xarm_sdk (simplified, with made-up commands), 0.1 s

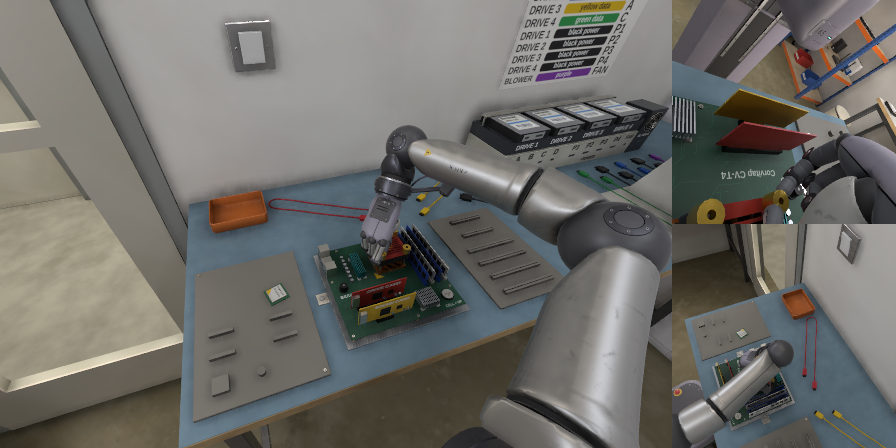R 404 -300 59, 0 0 -100, -49 87 0, 3, tips 15 27 90, 16 49 92, 5 37 53, -9 35 48. Base. Head -30 42. Camera 123 -43 476, 64 -37 -67, -50 -87 0
arm.set_servo_cartesian([404.4, -299.6, 58.6, -179.7, -0.1, -150.4])
arm.set_gripper_position(36)
arm.move_thumb(15.2, 27.1, 90.1)
arm.move_index(15.7, 48.9, 92.0)
arm.move_middle(5.4, 37.4, 53.0)
arm.move_ring(-8.7, 35.3, 47.7)
base.move(0.0, 0.0, 0.0)
head.move(-30.1, 42.0)

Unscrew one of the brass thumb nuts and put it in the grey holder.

arm.set_servo_cartesian([402.4, -300.3, 57.7, -179.7, -0.3, -115.3])
arm.set_gripper_position(0)
arm.move_thumb(16.4, 42.5, 81.4)
arm.move_index(18.4, 32.9, 81.2)
arm.move_middle(5.4, 36.9, 53.6)
arm.move_ring(-8.7, 35.2, 48.1)
base.move(-0.1, -0.2, 0.0)
head.move(-30.2, 42.0)
